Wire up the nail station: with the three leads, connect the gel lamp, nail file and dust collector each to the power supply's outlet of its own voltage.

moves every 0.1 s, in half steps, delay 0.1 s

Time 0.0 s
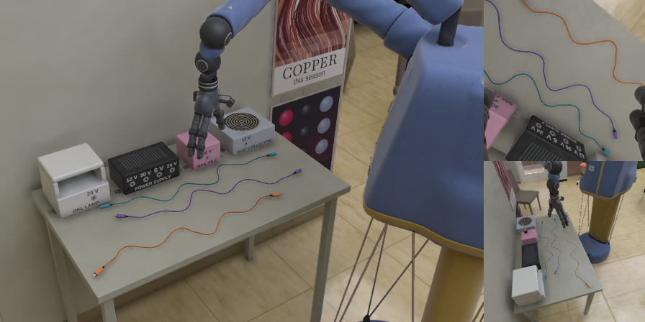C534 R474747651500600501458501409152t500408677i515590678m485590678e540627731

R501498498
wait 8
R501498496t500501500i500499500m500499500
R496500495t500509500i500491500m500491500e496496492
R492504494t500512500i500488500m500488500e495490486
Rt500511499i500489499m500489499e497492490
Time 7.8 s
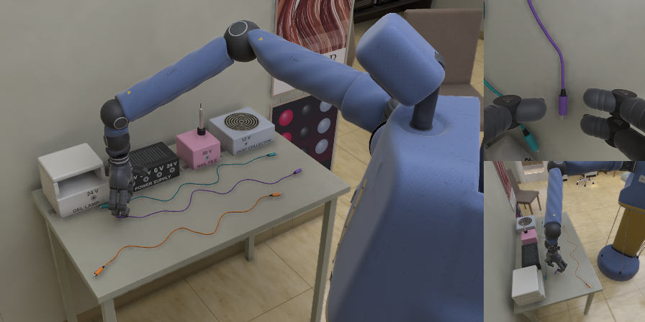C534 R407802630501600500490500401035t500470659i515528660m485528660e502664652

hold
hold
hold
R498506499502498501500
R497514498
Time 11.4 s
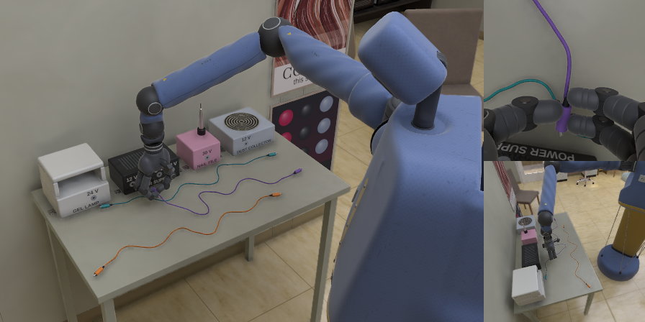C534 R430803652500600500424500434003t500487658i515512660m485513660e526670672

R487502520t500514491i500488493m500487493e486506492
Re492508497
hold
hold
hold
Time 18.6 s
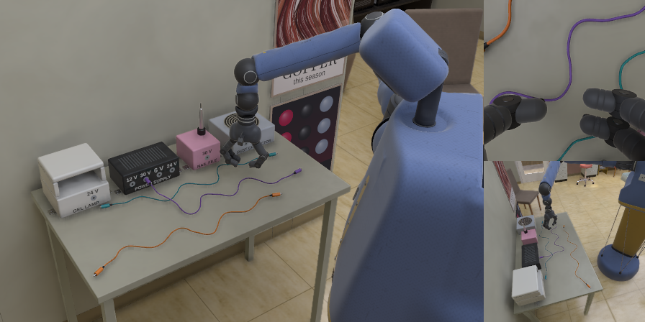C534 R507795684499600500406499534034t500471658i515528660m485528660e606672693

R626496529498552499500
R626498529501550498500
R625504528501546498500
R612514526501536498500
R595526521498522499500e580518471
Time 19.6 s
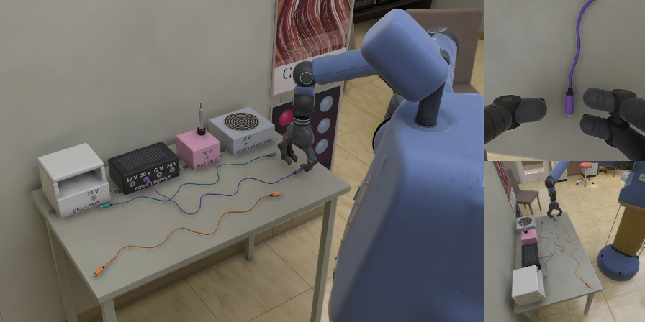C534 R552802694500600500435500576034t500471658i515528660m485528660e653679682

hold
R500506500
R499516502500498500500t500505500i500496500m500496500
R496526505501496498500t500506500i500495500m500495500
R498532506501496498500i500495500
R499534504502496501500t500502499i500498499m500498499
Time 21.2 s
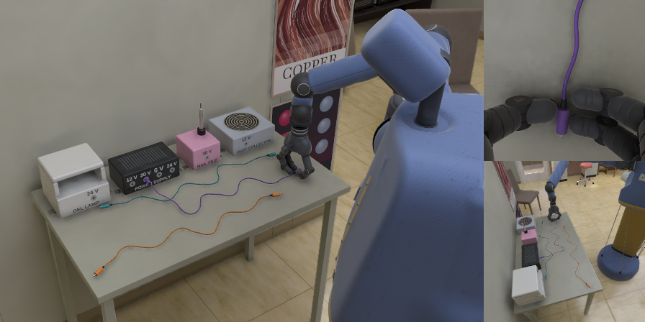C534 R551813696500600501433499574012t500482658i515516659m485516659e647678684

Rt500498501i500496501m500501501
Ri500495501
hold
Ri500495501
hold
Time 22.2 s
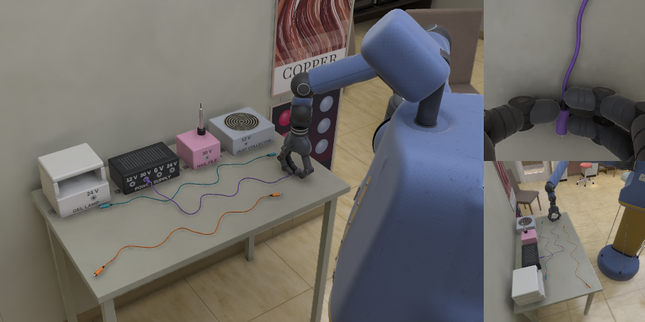C534 R551813696499600501433499574004t500485657i515509659m485513659e648678684

hold
hold
R499486494
R491466493498498499500
R472440491500490500500t500512494m500489495
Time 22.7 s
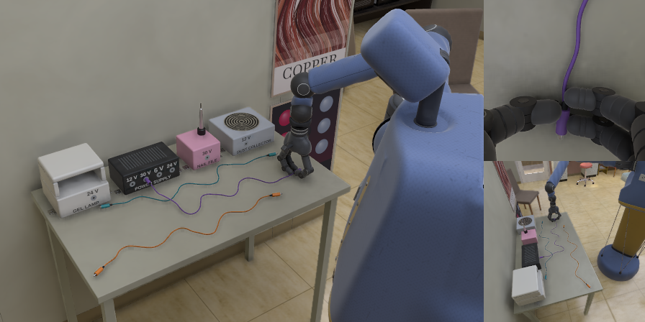C534 R551812696500600501433499574003t500486657i515509659m485513659e648678684

R454426487500476500500t500509496i500491495m500491496
R428434482501456498500t500511494i500490494m500490495
R407452479501438498500t500512493i500488493m500488494
R394476476501430498500t500514492i500487492m500487493
R394494476500428500500
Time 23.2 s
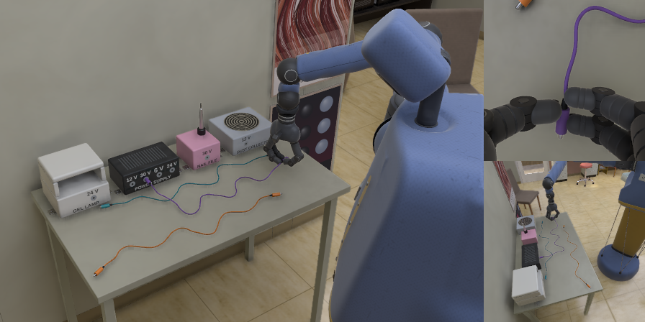C534 R536798693500600501414499551003t500486657i515509660m485513660e638676687

R393502475500428500500i500487493
R394502476500430500500
R392500477502430501500
R392502477502428501500
R391504484502428501500
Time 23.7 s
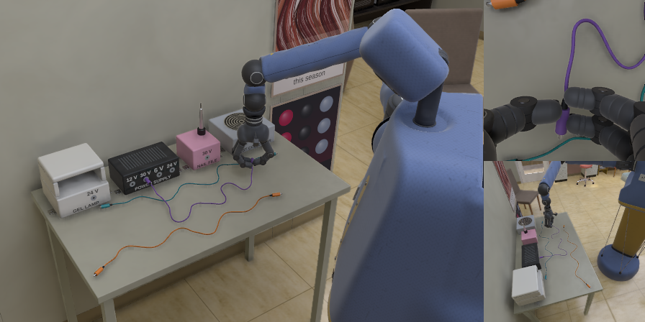C534 R508799688500600500401500489002t500486657i515509660m485513660e609675692

R393508498502432501500
R405514518502450501500
R423516534502470501500
R448514538502486501500
R470510532
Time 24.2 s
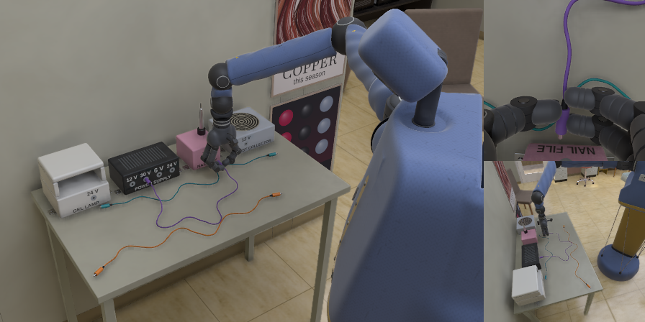C534 R482802691501600500418500442002t500486657i515509660m485513660e583676692

R488504519
Rt500511495i500489494m500489495
Rt500510495i500490494m500491495
Rm500490495
hold
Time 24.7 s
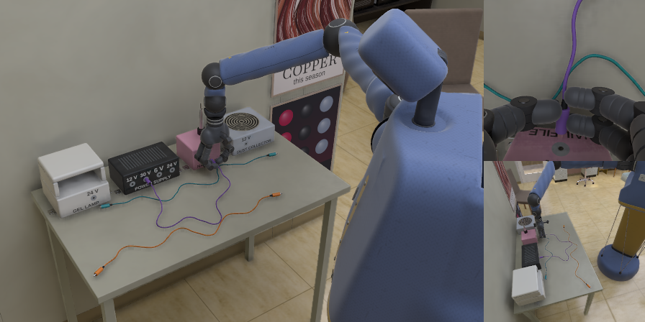C534 R478804695500600500420500441003t500486658i515509661m485513660e578677691

R497496500500500500500
R496496502498498499500
R495496504
R495496506498498499500
R495496506
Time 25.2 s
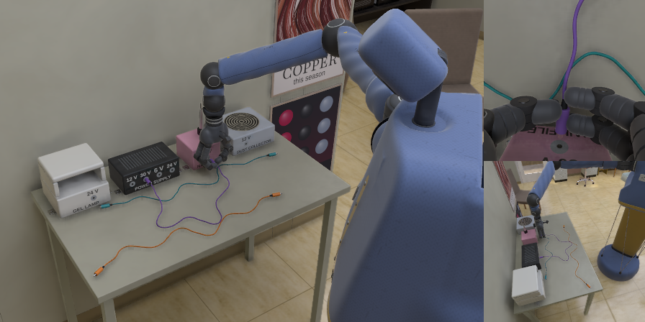C534 R477804696501600499420500440003t500486658i515509661m485513661e576677691

R494496505498498499500
R494496505
R495496506
R495496506
R494496508
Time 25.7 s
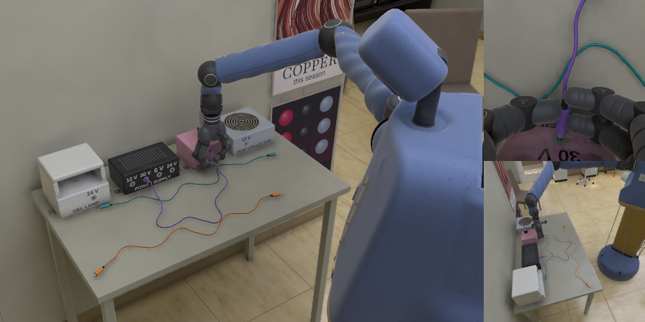C534 R475804699502600498421500439003t500486658i515509661m485513661e574677690

R494496508
R493496509t500512494i500488494m500489494
R491496511t500514493i500487493m500487493
R491496511t500514492i500486492m500486492
R493496509t500515491
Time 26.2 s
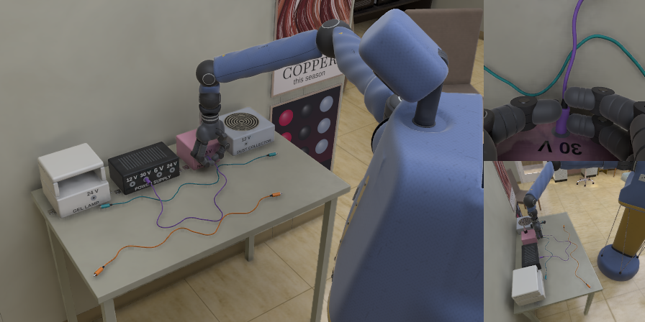C534 R474804701502600498421500439002t500486658i515509661m485513661e572677690

hold
R495496506
R498496503
R500496500
R504496495
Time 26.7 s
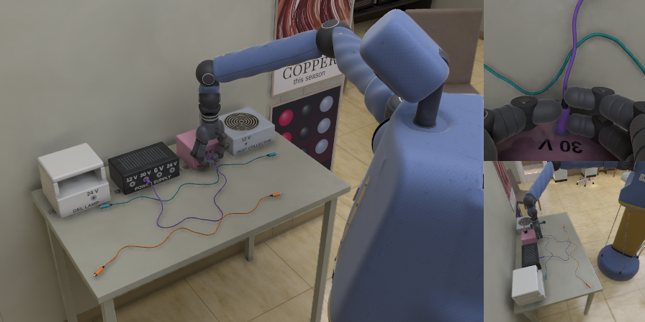C534 R474804701502600498421500439002t500486658i515509661m485513661e572677690

hold
R504494495
Rt500511494i500489494m500489494
Rt500510494
Rt500512493i500488493
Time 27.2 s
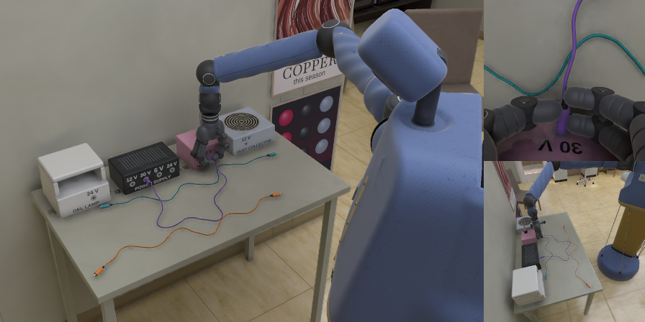C534 R474804701502600498421500439002t500486658i515509661m485513661e573677690

R502496497t500510494i500491494m500490494
Rt500503498i500499497m500497497
R501496498t500495501i500508499m500505499
Rt500493501i500510499m500506499
Rt500493501i500510500m500506499
Ri500505500
Rt500499500m500501500
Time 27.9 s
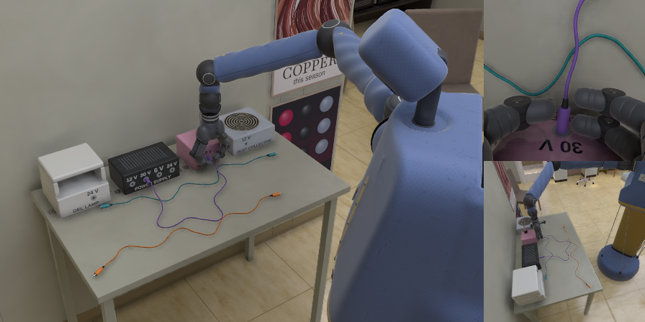C534 R474804701502600498421500439018t500479659i515519660m485519660e573677690

hold
Rm500500501
R506486495t500492500i500508500m500508500
R512468494m500508500
R534456501500502500500
R565458515500504500500
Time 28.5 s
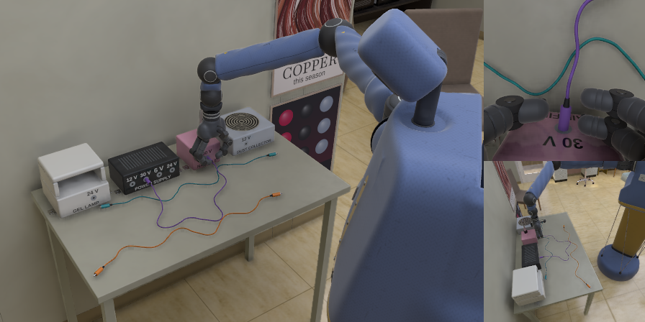C534 R475800700501600498421500439032t500472659i515526660m485526660e575676690

R593470527500510500500e587490512
R610480537500518500500e599492509
R617488542500522500500
R617492545500524500500
R617496545502524501500
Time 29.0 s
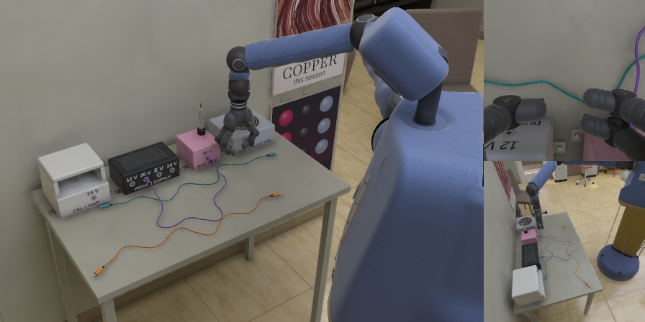C534 R501795709500600499413500450035t500470659i515528660m485528660e599674693

R620496545502524501500
R611506540503522500500
R594520535501518498500
R569530525501512498500
R545530517
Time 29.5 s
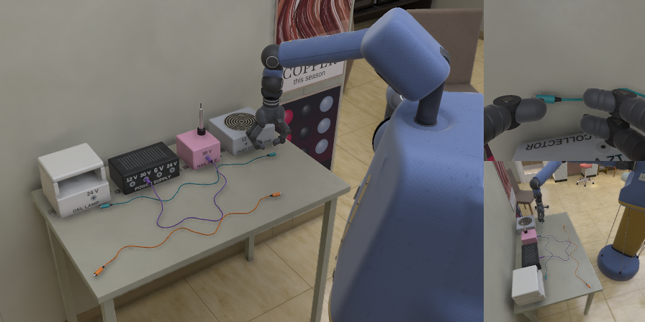C534 R529798719500600500405500468035t500470659i515528660m485528660e625675690

R524520508
R512506501
R504498498
hold
hold
hold
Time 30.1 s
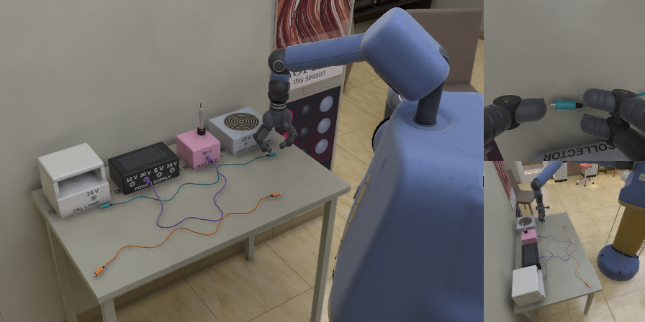C534 R533802721500600500405500469035t500470659i515528660m485528660e629676689

hold
R500498497
hold
R500496497
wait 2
R506502505
R510506513500498500500
R514512521
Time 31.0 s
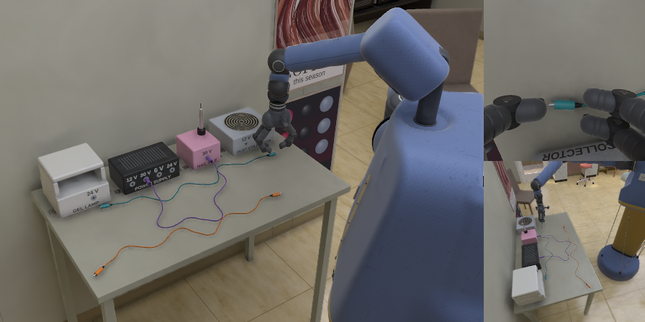C534 R533802722500600500405500469035t500470659i515528660m485528660e629676690

R516516522500496500500
R514524518
R510528510502498501500
R505526504
R504518498
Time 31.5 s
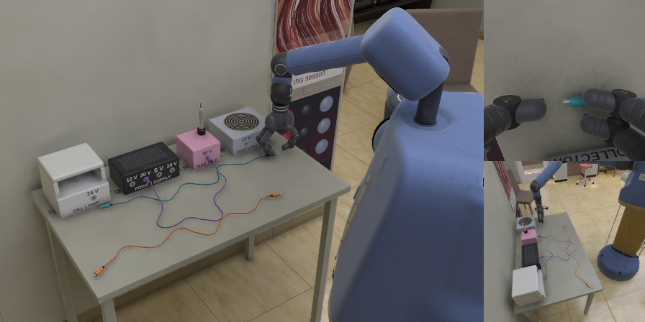C534 R536808727500600500406500466035t500470659i515528660m485528660e628677690

R507508485
R514500473
R517496468
R516492469
R512480479500504500500
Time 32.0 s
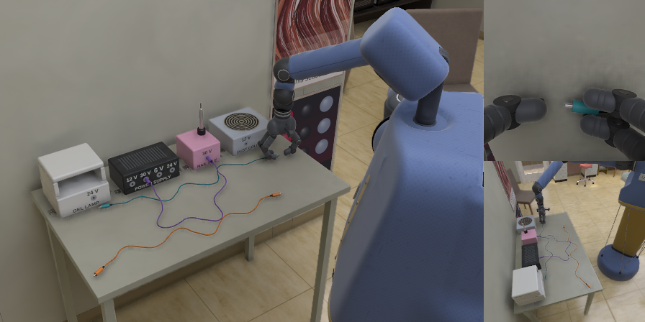C534 R538811723500600501406500466035t500470659i515528660m485528660e631677689

R505464491497512500500
R498464496497534500500
R494472498500556500500
R492482497500568500500
R488484496500572500500
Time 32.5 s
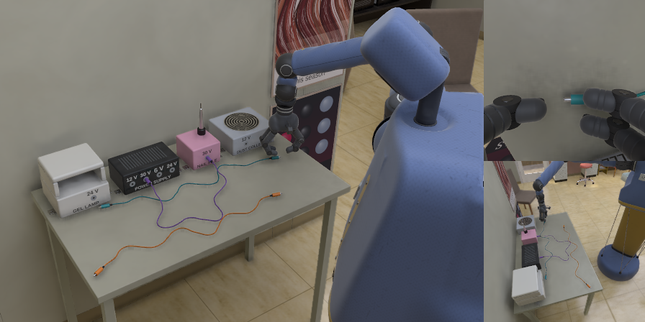C534 R539805721500600500401500489035t500470659i515528660m485528660e634676688

R486488495498572499500
R483490492498574499500
R482492494499574502500
R482492494499574502500
R483492492500574500500
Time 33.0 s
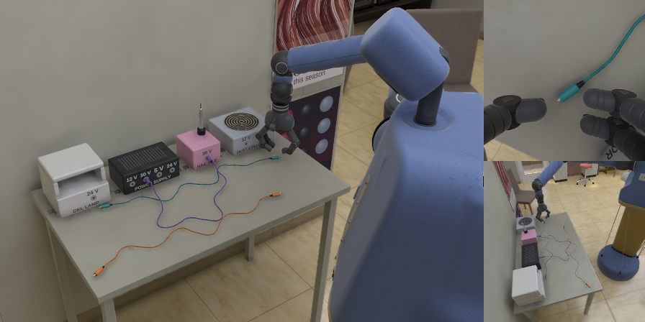C534 R535803720500600500414500552035t500470659i515528660m485528660e631677689

R482492494500572500500
R485494493500568500500
R485494493500564500500
R483494492500550500500
R485494493500534500500
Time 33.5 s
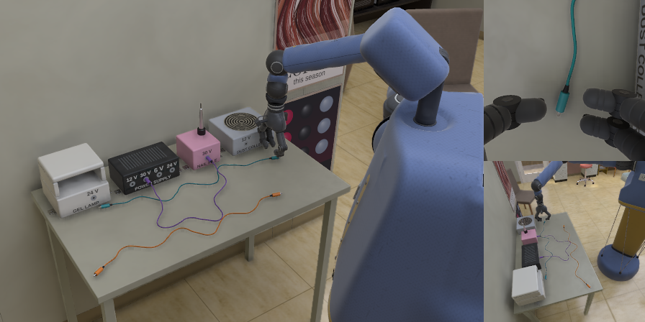C534 R531802719500600500462500592035t500470659i515528660m485528660e628677690

R492494497500516500500
hold
R501496498
Re494490501
hold
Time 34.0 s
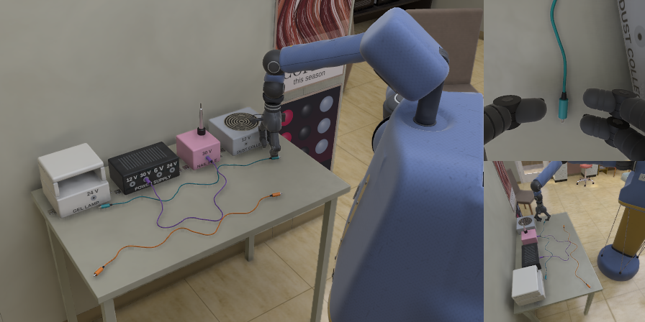C534 R529802719500600500477500597035t500470659i515528660m485528660e626677690

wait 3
R502496497
hold
R504496495
hold
hold
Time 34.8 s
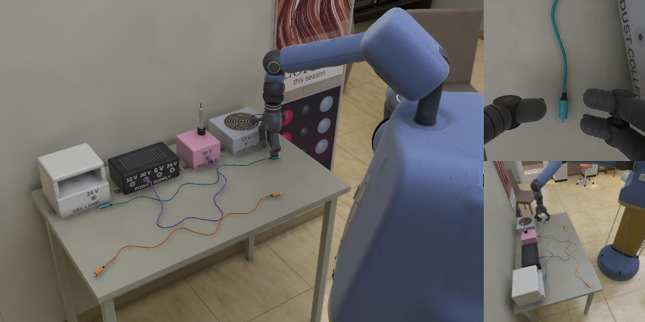C534 R529802718500600500476500597035t500470659i515528660m485528660e626677690

R501496498
hold
R503502500e500516500
R506510499
R510520500t500506500i500495500m500495500
R509526502
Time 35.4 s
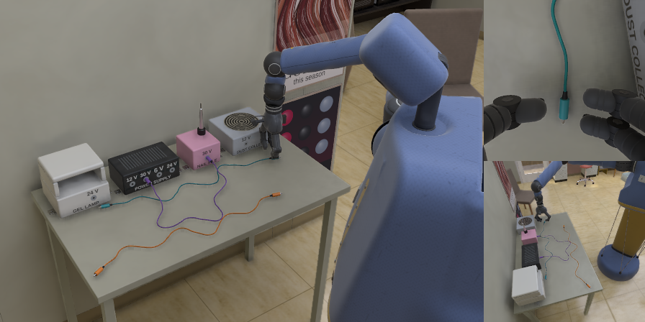C534 R529804719500600500476500597034t500471659i515528660m485528660e627679690

R510534500i500495500
R506534499t500502498i500498499m500498499
R503528500t500501500i500499500m500499500
R501520498t500501499i500497499m500497499
R501510498t500500501i500500501m500499501
